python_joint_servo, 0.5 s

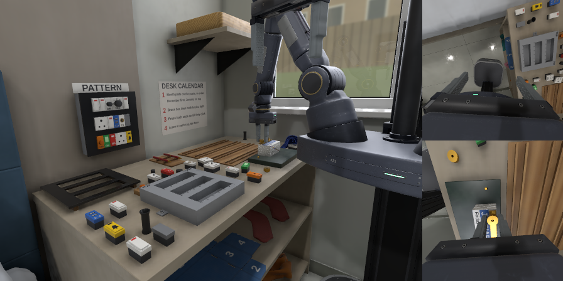R joints 86 12 -9 130 10 19 -124, 41 -479 872, 0 0 -100, 36 -93 0, 24. L joints -42 36 -5 73 -13 84 41, 445 -34 1147, 0 0 -100, 0 -100 0, 110. Torso joints 551. Base. Camera 777 249 1093, -53 -82 -21, -84 54 -3
right.servo_j([1.501, 0.203, -0.157, 2.264, 0.174, 0.332, -2.167])
right.gripper.move(0.024)
left.servo_j([-0.736, 0.633, -0.089, 1.270, -0.223, 1.463, 0.709])
left.gripper.move(0.110)
torso.move(0.551)
base.move(0.000, 0.000, 0.000)

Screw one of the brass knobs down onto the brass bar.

right.servo_j([1.498, 0.203, -0.164, 2.263, 0.195, 0.335, -2.143])
right.gripper.move(0.014)
